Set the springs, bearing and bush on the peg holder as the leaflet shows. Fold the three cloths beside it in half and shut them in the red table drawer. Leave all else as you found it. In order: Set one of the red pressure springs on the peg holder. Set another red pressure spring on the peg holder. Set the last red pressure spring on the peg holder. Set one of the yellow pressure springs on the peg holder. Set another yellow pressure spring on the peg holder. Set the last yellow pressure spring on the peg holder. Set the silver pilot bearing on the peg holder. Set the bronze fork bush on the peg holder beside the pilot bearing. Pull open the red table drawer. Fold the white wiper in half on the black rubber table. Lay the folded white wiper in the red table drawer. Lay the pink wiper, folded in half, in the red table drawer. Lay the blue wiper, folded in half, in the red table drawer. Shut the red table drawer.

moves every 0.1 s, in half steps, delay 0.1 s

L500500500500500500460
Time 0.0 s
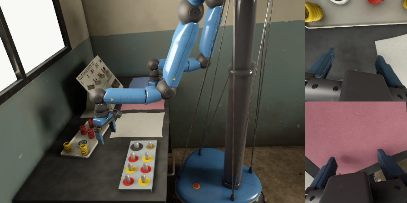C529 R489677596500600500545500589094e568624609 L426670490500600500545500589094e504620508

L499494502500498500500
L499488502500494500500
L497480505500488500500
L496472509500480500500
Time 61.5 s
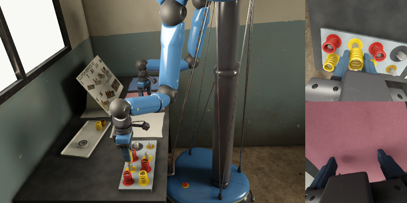C529 R471677599500600500545500589094e550624612 L459661439500600500508500600031e505623502

hold
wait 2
L500502500
L500506500
L500508500
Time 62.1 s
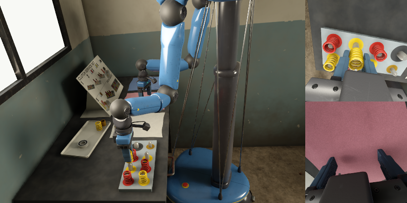C529 R471677599500600500545500589094e550624612 L459661439500600500508500600031e505623502

L500510500
L500510500
L500510500
L500510500
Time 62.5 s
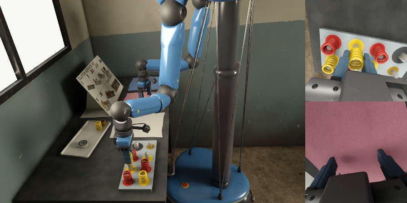C529 R471677599500600500545500589094e550624612 L459663439500600500508500600031e505623502

L500510500
L500510500
L500510500
L500510500
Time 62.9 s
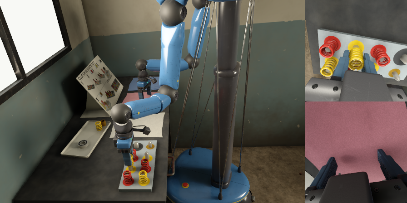C529 R471677599500600500545500589094e550624612 L459666439500600500508500600031e505623502

L500510500
L500510500
L500508500
L500508500
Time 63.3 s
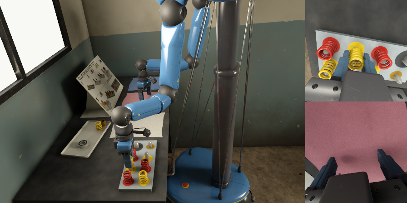C529 R471677599500600500545500589094e550624612 L459668439500600500508500600031e506623503

L500510500
L502510501
L502510501
L500510500
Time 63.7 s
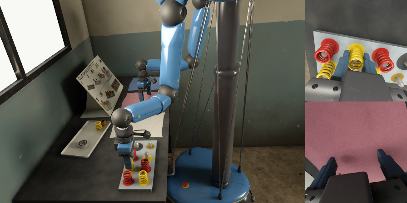C529 R471677599500600500545500589094e550624612 L459671439500600500508500600031e506623503

L500510500
L500508500
L500506500
L500498500
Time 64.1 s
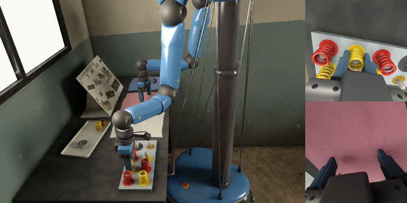C529 R471677599500600500545500589094e550624612 L459673439500600500508500600031e506623503

hold
hold
hold
hold
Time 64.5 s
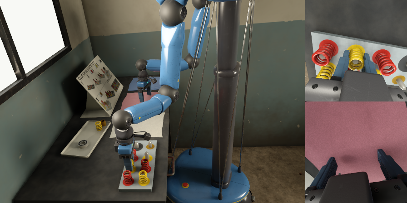C529 R471677599500600500545500589094e550624612 L459673439500600500508500600031e506623503

hold
L500500500500498500519
hold
hold
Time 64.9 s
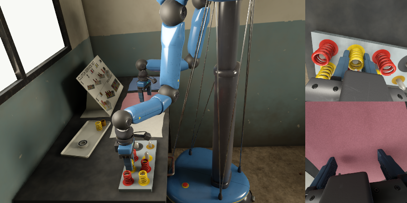C529 R471677599500600500545500589094e550624612 L459673439500600500508500600031e506623503

hold
hold
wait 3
L500486500
L500472500
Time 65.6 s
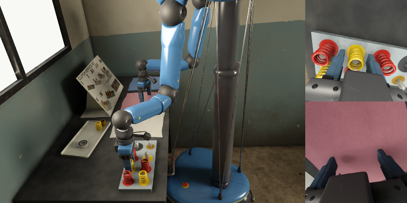C529 R471677599500600500545500589094e550624612 L459673439500600500508500600050e506623503

L500454500
L498444506
L483454527500494500500
L468474553501486498500
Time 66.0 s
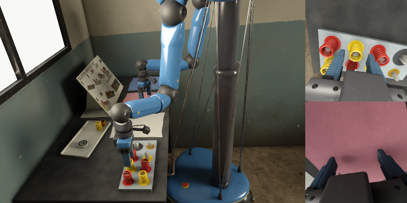C529 R471677599500600500545500589094e550624612 L459663439500600499508501600050e505623502

L458488571503482500500
L453496577502480501500
L454500580500480500500
L454502580500480500500
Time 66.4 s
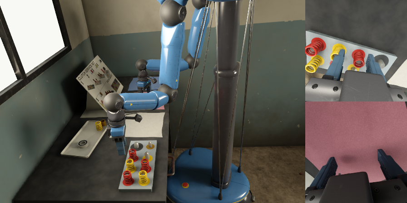C529 R471677599500600500545500589094e550624612 L450660454500600500495500600050e505624507

L452502579502480501500
L452500579502480501500
L452500579502480501500
L451500580502480501500
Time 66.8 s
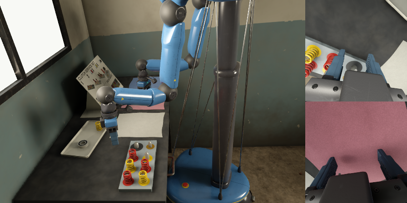C529 R471677599500600500545500589094e550624612 L439660471500600500479500598050e505624511

L451500580500480500500
L452500579500480500500
L452500579502480501500
L451500578502480501500
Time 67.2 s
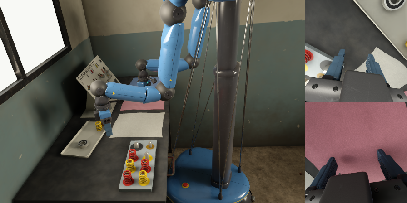C529 R471677599500600500545500589094e550624612 L429660489500600499465501593050e502624513

L452500579502480501500
L452500579502480501500
L452500579502480501500
L452500576502482501500
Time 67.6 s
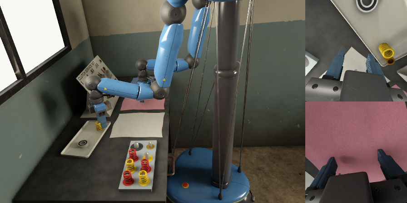C529 R471677599500600500545500589094e550624612 L418660507500600500450500587050e495622516

L460508565500488500500
L470516550500494500500
L480514535502496501500
L488510521
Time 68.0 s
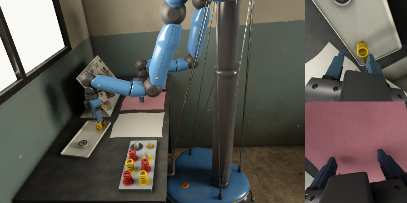C529 R471677599500600500545500589094e550624612 L409662521500600499442501582050e487620519

hold
hold
L502500501
hold
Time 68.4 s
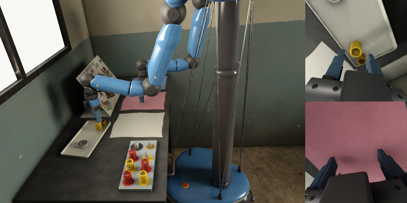C529 R471677599500600500545500589094e550624612 L407664524500600500441500581050e486620520

hold
hold
L501508498
L501518498
L502530501
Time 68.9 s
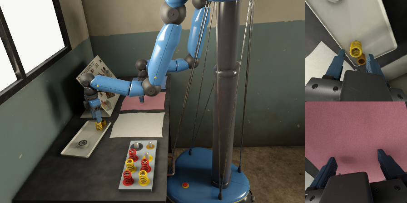C529 R471677599500600500545500589094e550624612 L407664524500600500441500581050e486620520

L500538503500502500500
L500540500
L500536500
L500528500
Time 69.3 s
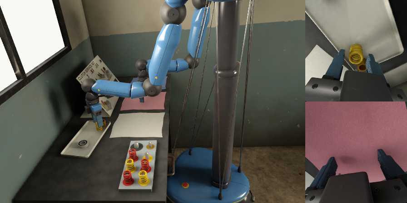C529 R471677599500600500545500589094e550624612 L408672524500600500442500582050e487620520

L500518500
L500508500
hold
hold
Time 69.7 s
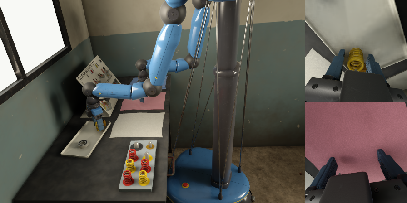C529 R471677599500600500545500589094e550624612 L408677524500600500442500582050e487620520

L500498500500500500494
hold
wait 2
L500500500500500500494
hold
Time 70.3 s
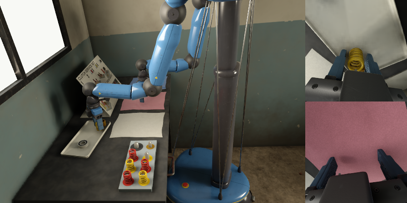C529 R471677599500600500545500589094e550624612 L407677524500600500442500582044e487620520

L500500500500500500494
hold
L500498500500500500494
hold
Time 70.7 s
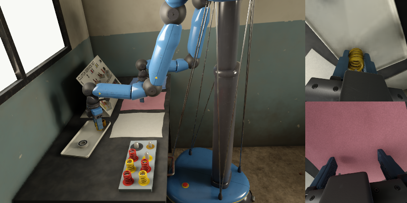C529 R471677599500600500545500589094e550624612 L407677524500600500442500582033e487620520

hold
hold
L503488500
L503472500
L500456500
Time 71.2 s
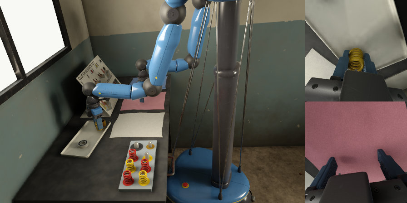C529 R471677599500600500545500589094e550624612 L408676524500600500442500582032e487620520

L501442498
L507436493
L516440484500504500500
L534464465500512500500
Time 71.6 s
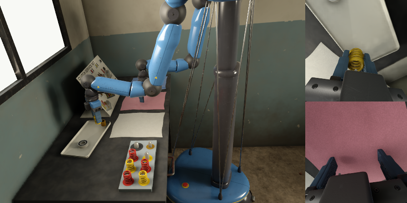C529 R471677599500600500545500589094e550624612 L408664524500600500442500582032e487620520

L552486446500516500500
L562498439498518499500
L564500437498520499500
L561502438501520498500
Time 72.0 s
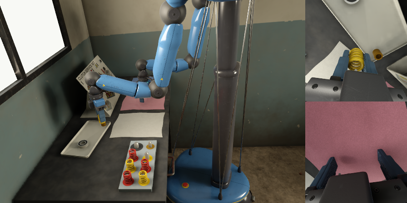C529 R471677599500600500545500589094e550624612 L418659513499600500452500587032e495623517

L561502438500518500500
L561500438498518499500
L561500438498520499500
L561500438498520499500
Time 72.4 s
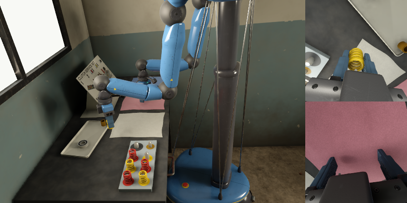C529 R471677599500600500545500589094e550624612 L432660499500600501465499594032e507625516

L562500439498518499500
L562500439500518500500
L561500438500520500500
L561500438498520499500
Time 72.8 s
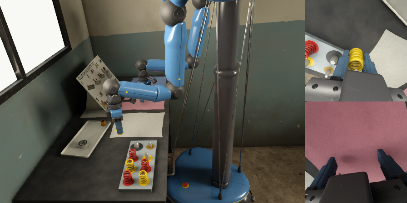C529 R471677599500600500545500589094e550624612 L446660486499600501479499598032e515625517

L561500438498518499500
L561502438498518499500
L561500438498520499500
L561500438498520499500
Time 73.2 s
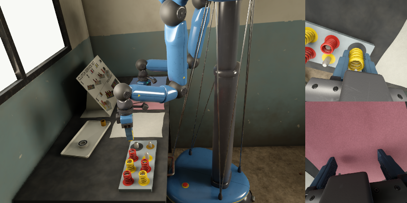C529 R471677599500600500545500589094e550624612 L459660472499600501494499600032e519625519

L560500439498518499500
L552502446498512499500
L541504455498506499500
L528504471
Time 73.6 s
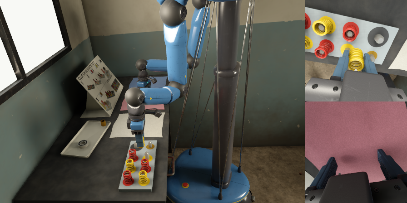C529 R471677599500600500545500589094e550624612 L472660459500600500507500600032e518625520

L517504483
L507502490500500500500
hold
hold
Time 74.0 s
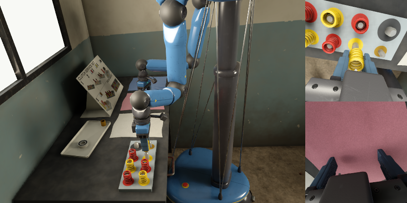C529 R471677599500600500545500589094e550624612 L476661454500600500508500600032e518625519

hold
L500500500
L500502500
L500506500
L498508499
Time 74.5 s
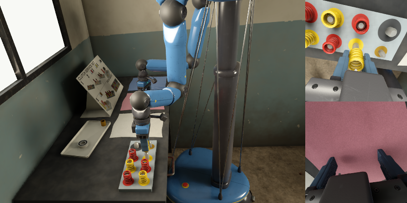C529 R471677599500600500545500589094e550624612 L476662454500600500508500600032e518625519

L498510499
L500510500
L502510501
L500510500
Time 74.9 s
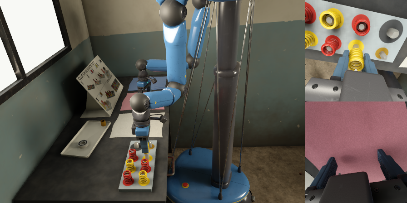C529 R471677599500600500545500589094e550624612 L476664454500600500508500600032e518625519

L500510500
L500510500
L500510500
L502510501
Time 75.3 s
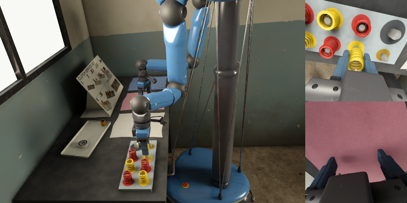C529 R471677599500600500545500589094e550624612 L476666454500600500508500600032e518625520

L502510501
L500510500
L500510500
L500510500
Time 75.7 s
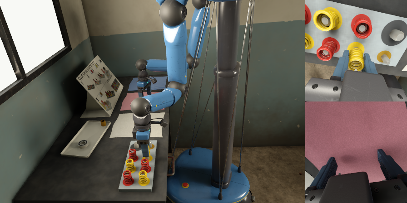C529 R471677599500600500545500589094e550624612 L476669454500600500508500600032e518625520

L500510500
L500510500
L500510500
L500510500
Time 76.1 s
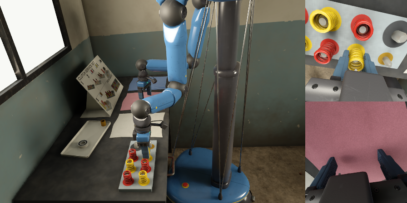C529 R471677599500600500545500589094e550624612 L476671454500600500508500600032e519625520

L500510500
L500508500
L500506500
L500500500
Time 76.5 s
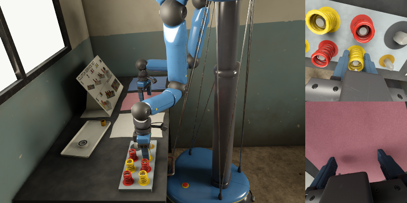C529 R471677599500600500545500589094e550624612 L476673454500600500508500600032e519625521

hold
hold
hold
hold
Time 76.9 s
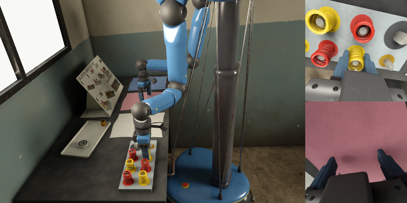C529 R471677599500600500545500589094e550624612 L476673454500600500508500600032e519625521

hold
L500500500500500500519
hold
hold
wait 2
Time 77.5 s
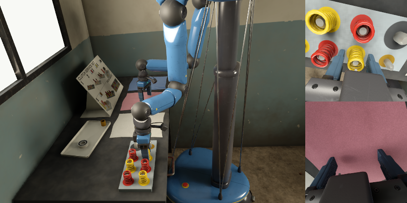C529 R471677599500600500545500589094e550624612 L476673454500600500508500600051e519625521

hold
L500486500
L500472500
L500456500
L496448502
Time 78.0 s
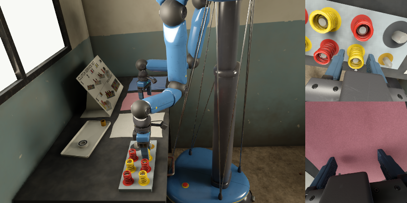C529 R471677599500600500545500589094e550624612 L476670454500600500508500600051e519625520

L475456512
L452470523
L433484529
L423496534
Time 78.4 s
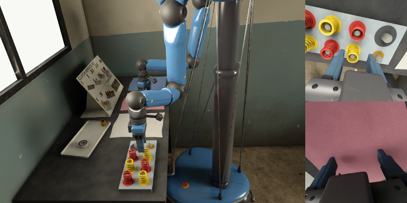C529 R471677599500600500545500589094e550624612 L470661457500600500508500600051e517625518

L420500537
L420500537
L420500537
L420500537
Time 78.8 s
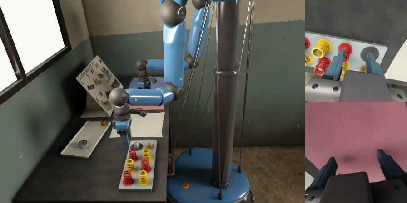C529 R471677599500600500545500589094e550624612 L453661465500600500508500600051e512625514

L419500536
L419500536
L419500536
L422500535
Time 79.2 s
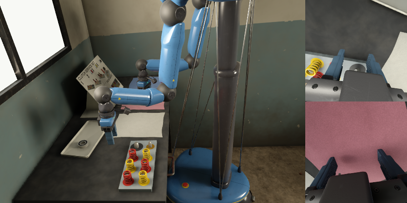C529 R471677599500600500545500589094e550624612 L435661473500600500508500600051e502624510

L422500535
L420500537
L419500536
L420500534
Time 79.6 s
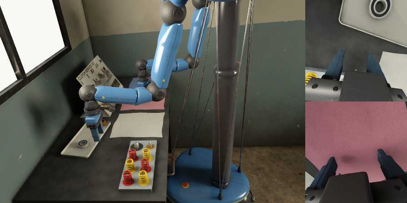C529 R471677599500600500545500589094e550624612 L417661481500600500508500600051e490621508

L422502535
L427508534
L442518528
L457526519
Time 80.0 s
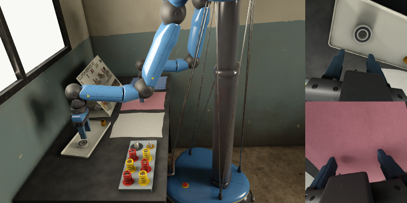C529 R471677599500600500545500589094e550624612 L400662489500600500508500600051e476615508

L474524513
L485516507
L493508503
hold
